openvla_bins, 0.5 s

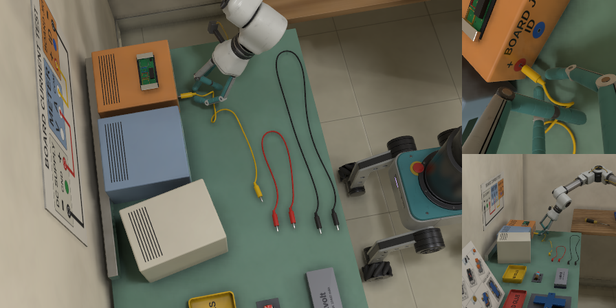R -92 -151 1474, -56 40 72, 81 8 58, 44, tips 0 53 155, 14 8 199, -14 8 199. Camera 1351, -2 -37 -93

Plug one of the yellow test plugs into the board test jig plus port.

128 128 128 128 128 128 28 128 128 128 118 122 126 138 123 126
